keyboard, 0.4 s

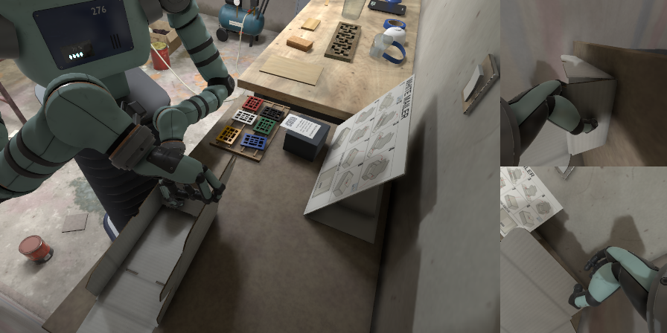R -58 373 255, 24 97 -8, 93 -25 -28, 18, tips 14 18 90, 14 61 92, 5 37 62. L -139 623 436, 56 74 -37, 48 8 87, 33, tips 13 -19 104, 17 -68 105, 3 -61 105. Base. Camera 665, 4 75 66, 100 -6 0

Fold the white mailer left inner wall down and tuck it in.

R> a16 r2 w7 x1 L> a1 thumb 0 1 0
